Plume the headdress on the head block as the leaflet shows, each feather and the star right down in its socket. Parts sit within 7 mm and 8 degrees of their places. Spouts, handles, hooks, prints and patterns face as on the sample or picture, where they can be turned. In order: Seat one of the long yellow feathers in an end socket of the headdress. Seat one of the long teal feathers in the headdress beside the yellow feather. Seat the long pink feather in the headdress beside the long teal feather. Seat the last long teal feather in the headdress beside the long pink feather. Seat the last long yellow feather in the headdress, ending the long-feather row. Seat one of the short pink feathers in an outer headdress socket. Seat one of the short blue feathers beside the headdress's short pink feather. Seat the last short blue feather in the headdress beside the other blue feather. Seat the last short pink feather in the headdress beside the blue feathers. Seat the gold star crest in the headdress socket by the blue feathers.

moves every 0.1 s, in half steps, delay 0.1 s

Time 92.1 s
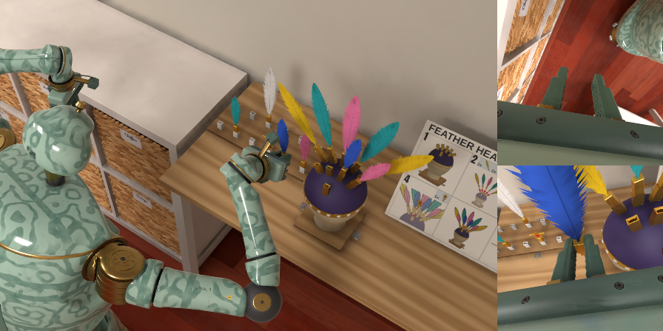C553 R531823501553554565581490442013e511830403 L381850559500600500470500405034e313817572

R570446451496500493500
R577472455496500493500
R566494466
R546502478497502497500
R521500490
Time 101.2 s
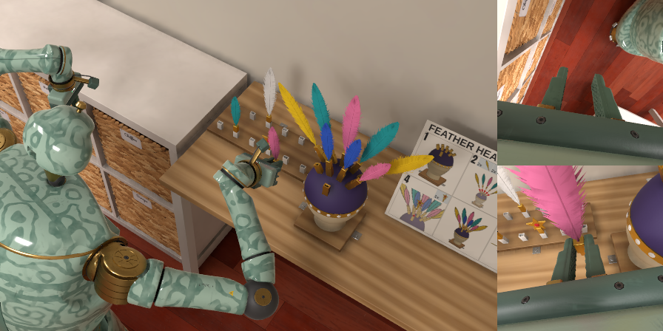C553 R526838510556554563581483443013e511836411 L381850559500600500470500405034e313817572

R528396457480500472500
R547418451480502472500
R561444451481502473500
R559470459487500479500
R543486472491500486500
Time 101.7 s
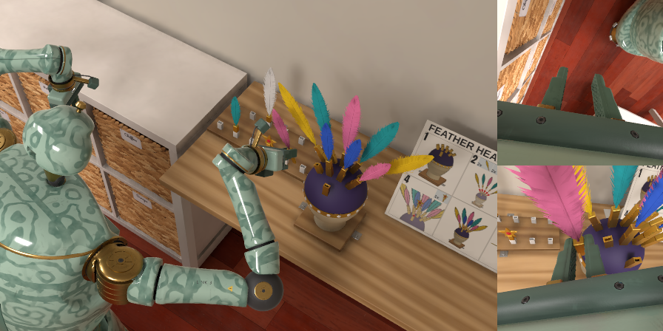C553 R537818498568549554573455449013e512827406 L381850559500600500470500405034e314817572

R522496485496500493500
hold
hold
hold
R509502511
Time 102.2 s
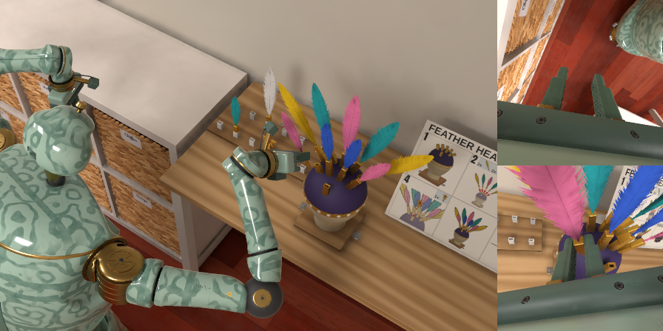C553 R541817495571548552571450450013e512827405 L381850559500600500470500405034e313817572

R519504524
R522506526
R517506519501500499500
R511508508
R507510498
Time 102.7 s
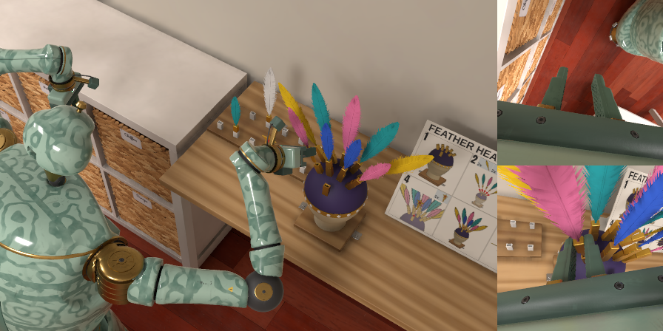C553 R545819500571547553571450450013e512829409 L381850559500600500470500405034e314817572

R507514493
R508518491
R510522493
R514528491
R518536493
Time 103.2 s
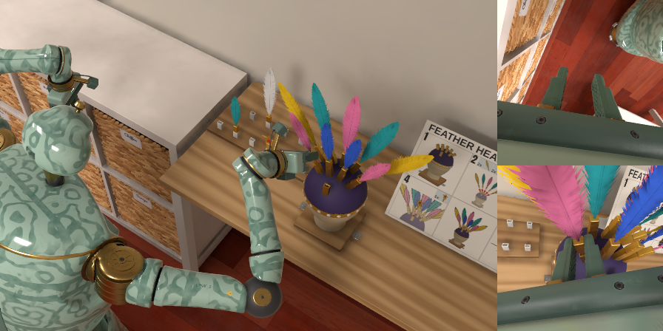C553 R547822499571546553570450450013e512830406 L381850559500600500470500405034e313817572

R517534494
R513526496
hold
R504512499
R497502500
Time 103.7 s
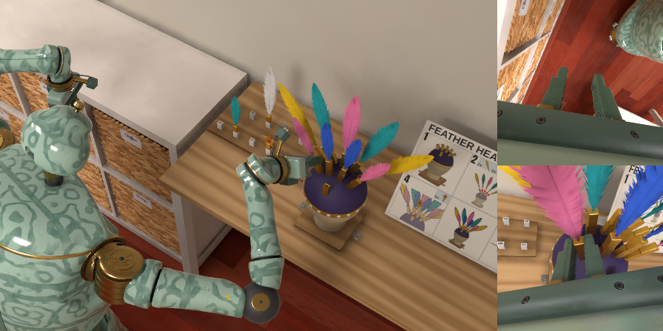C553 R549825498571545554570450449013e511832404 L381850559500600500470500405034e313817572

R497500500
hold
hold
hold
R499500499499500501510
hold
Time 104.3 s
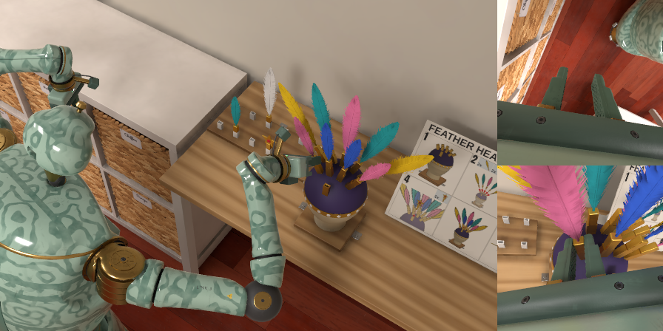C553 R549825498571547553571450450013e512832405 L381850559500600500470500405034e314817572

hold
R499498499
R497496497
R487492490
R474486483
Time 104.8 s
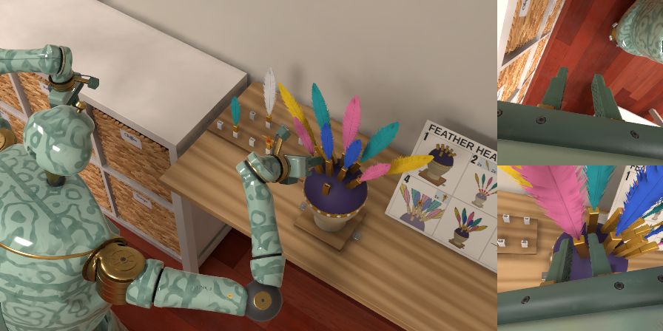C553 R548824498571547553571450450023e511831404 L381850559500600500470500405034e313817572

R452482481503500503500
R430482486503500506500
R418500513504502513500
R417522543505502518500
R425544561506502520500
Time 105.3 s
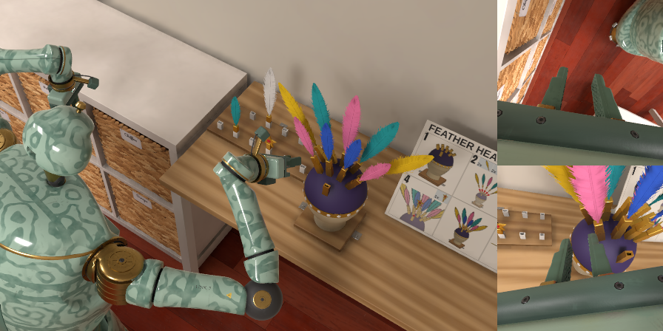C553 R530823499567551554574458448023e512829408 L381850559500600500470500405034e313817572

R435558562506502520500
R445570560506502520500
R452576559506500520500
R457580559506500520500
R461580560506500517500
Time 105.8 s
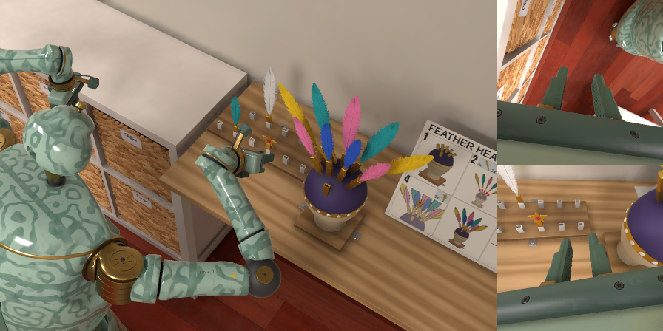C553 R516842515558559556579474445023e511837423 L381850559500600500470500405034e314817572

R469578564507502518500
R479576568507502518500
R496574571506500520500
R510570573507500518500
R520564569507500515500
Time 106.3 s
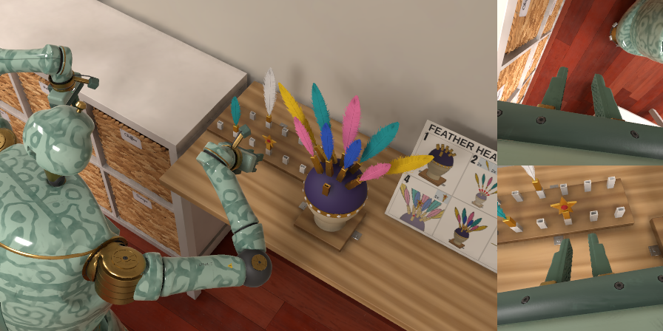C553 R513862534548565559581491443023e506848435 L381850559500600500470500405034e314817572

R522556563506500514500
R521540548504500510500
R513526532504500507500
R507510515
hold
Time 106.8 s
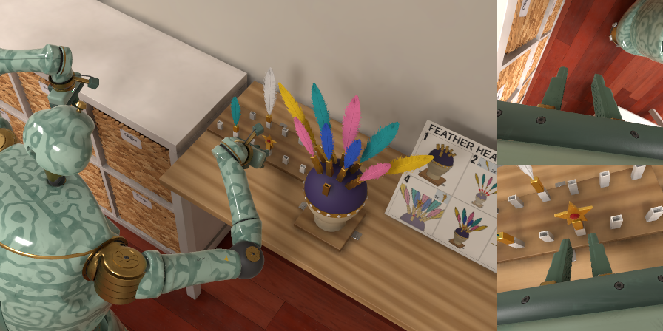C553 R517872545543567561582500442023e503851442 L381850559500600500470500405034e314817572

R501498499
hold
R503500500
R507506510
R515514520
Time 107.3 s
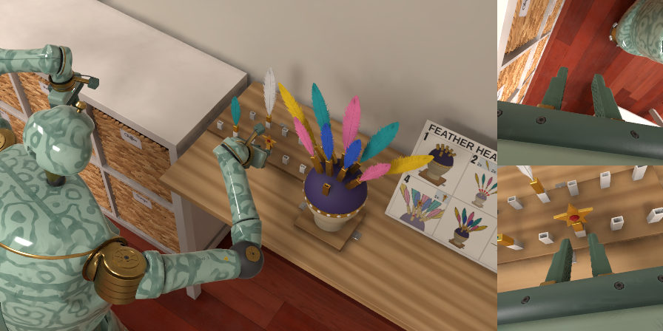C553 R518872545543567561582500442023e503851441 L381850559500600500470500405034e313817572

R517520522
R516520521
R510514515
R506506508
hold
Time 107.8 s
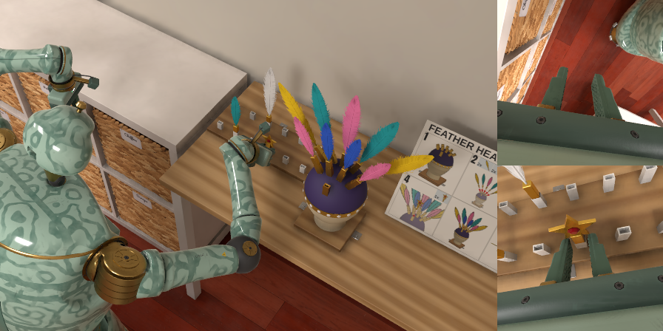C553 R521877551543567561582500442023e501852446 L381850559500600500470500405034e314817572

hold
R499498499500500500477
hold
hold
hold
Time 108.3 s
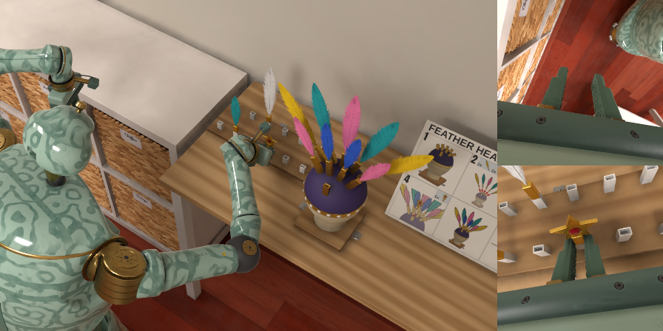C553 R522877551543567561582500442013e501852446 L381850559500600500470500405034e313817572

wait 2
R500488500
R499474499
R499454496
R496442490
R485434469
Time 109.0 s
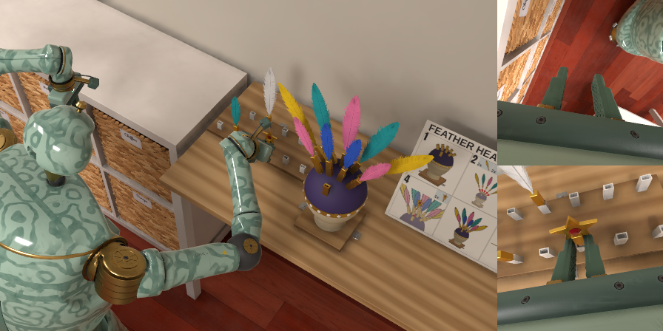C553 R521871550543567561582500442013e501850446 L381850559500600500470500405034e313817572

R472434445
R467438421
R464446407e521488437
R473450401
R485448400
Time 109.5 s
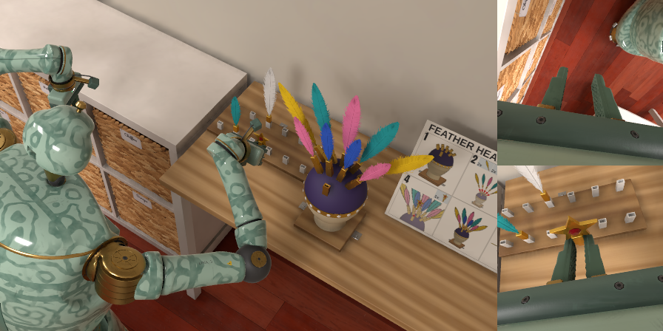C553 R513854530543566561582500442013e508844432 L381850559500600500470500405034e313816572

R503440405
R515434409
R524430412
R530428415
R534426416
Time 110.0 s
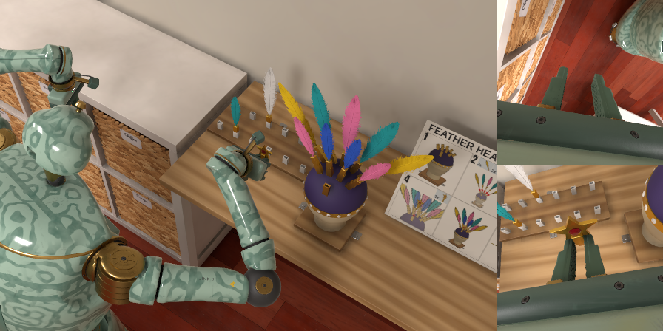C553 R516839509543566561582500442013e512836415 L381850559500600499470500405034e313816572

R535426417
R542430419
R554436421
R568448427
R579462435
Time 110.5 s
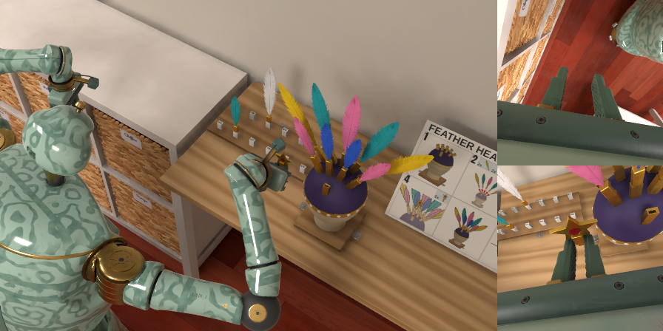C553 R530820486543567561582500443013e509825394 L381850559500600500470500405034e313816572

R585482443
R584498450
R566504463
R545504477
R522502488
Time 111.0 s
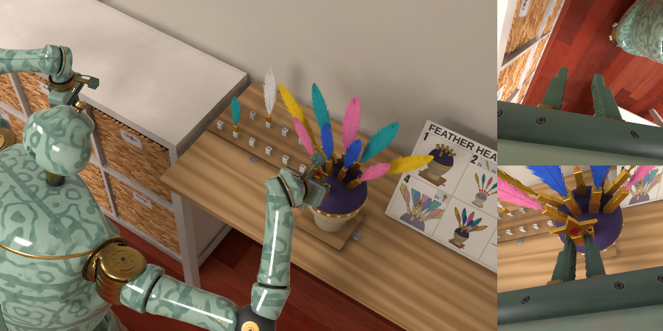C553 R549818475542567561582500443013e507826387 L381850559500600500470500405034e313816572

hold
hold
hold
hold
R507502513499500501500
R517506525
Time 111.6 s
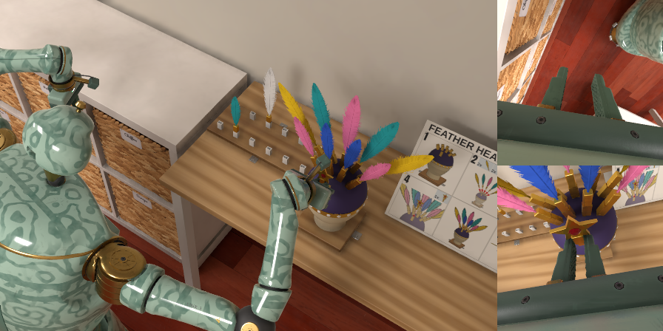C553 R550819475543567561582500442013e507826388 L381850559500600500470500405034e313816572

R519506529
R516506524
R509508511
R503514503
R500518500
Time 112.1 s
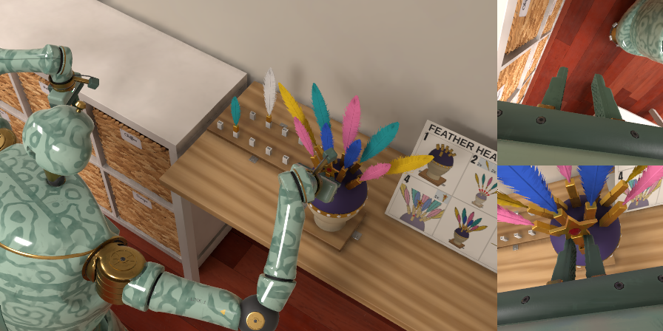C553 R554822480542568560582500442013e509828393 L381850559500600500470500405034e313816572

R500520500
R499524501
R500532500
R500538503
R501540504
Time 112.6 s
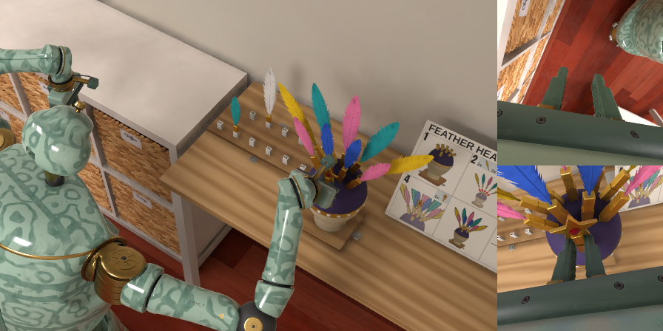C553 R554827480543566561582500442013e508830390 L381850559500600500470500405034e313816572

R501532504
hold
R501514501
R500502500
R499498499
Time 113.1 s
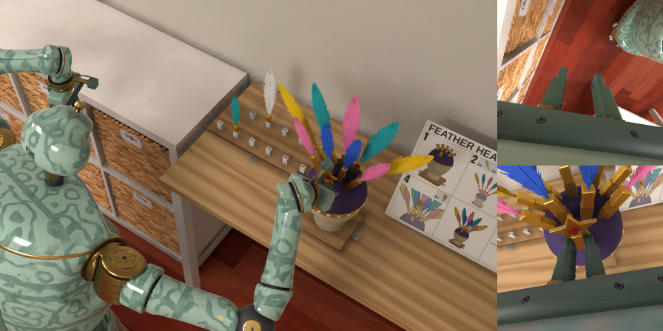C553 R554828480543567561582500442013e508830390 L381850559500600500470500405034e313816572

hold
hold
hold
R499498499499500501510
hold
hold
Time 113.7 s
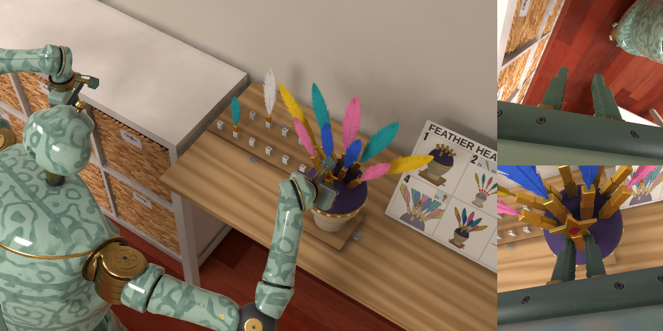C553 R554828480542568560582500442023e508830390 L381850559500600500470500405034e313816572

hold
hold
R494494494
R490486487
R484474479
R480468472500500500537
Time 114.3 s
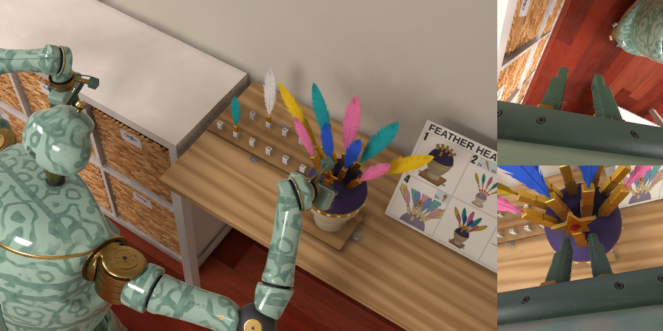C553 R552826478542568560582500442023e508829389 L381850559500600500470500405034e313816572

R477462466
R475460465
R480464469
R484476479500500500500
R491488489
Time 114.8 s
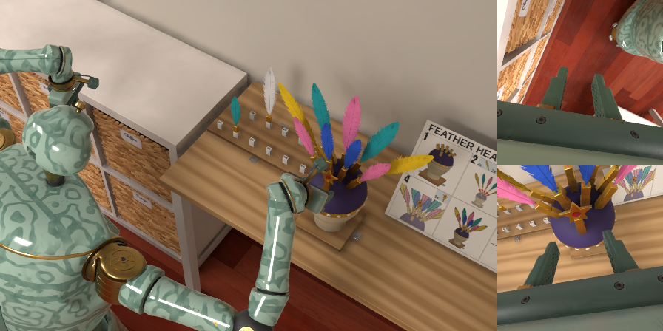C553 R547816470542568560582500442060e506824383 L381850559500600500470500405034e313816572

hold
R499498499
hold
hold
hold
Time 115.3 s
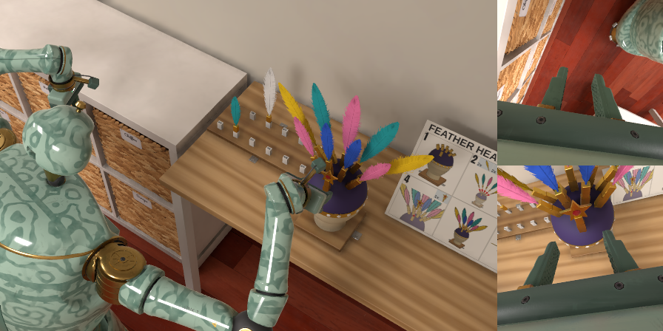C553 R546816469542568560582500442060e505824383 L381850559500600500470500405034e313816572

hold
hold
hold
hold
hold
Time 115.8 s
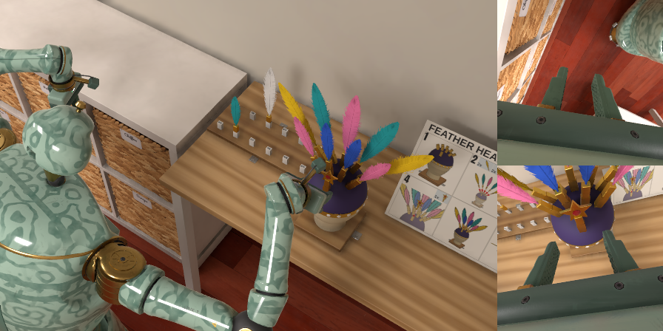C553 R546816469542568560582500442060e505824383 L381850559500600500470500405034e313816572

done
